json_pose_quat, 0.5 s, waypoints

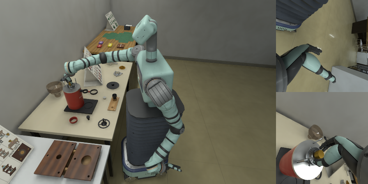R 598 -213 963, -7 -7 -99, 65 -76 1, 37, tips 13 14 104, 18 64 105, 3 65 105. L -130 397 652, -89 45 7, 31 49 81, 81, tips 13 10 103, 18 -89 104, 3 -90 105. Base. Camera 262 782 1633, -16 -77 -62, -99 16 5
{"right": {"position": [0.598, -0.213, 0.963], "rotation": [0.023, 0.936, 0.349, -0.044], "gripper": 0.037, "thumb": [0.013, 0.014, 0.104], "index": [0.018, 0.064, 0.105], "middle": [0.003, 0.065, 0.105]}, "left": {"position": [-0.130, 0.397, 0.652], "rotation": [0.555, 0.165, -0.662, -0.475], "gripper": 0.081, "thumb": [0.013, 0.010, 0.103], "index": [0.018, -0.089, 0.104], "middle": [0.003, -0.090, 0.105]}, "base": [0.000, 0.000, 0.000]}

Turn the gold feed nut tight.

{"right": {"position": [0.596, -0.215, 0.964], "rotation": [0.001, 0.937, 0.350, -0.002], "gripper": 0.038, "thumb": [0.012, 0.014, 0.104], "index": [0.018, 0.064, 0.106]}}
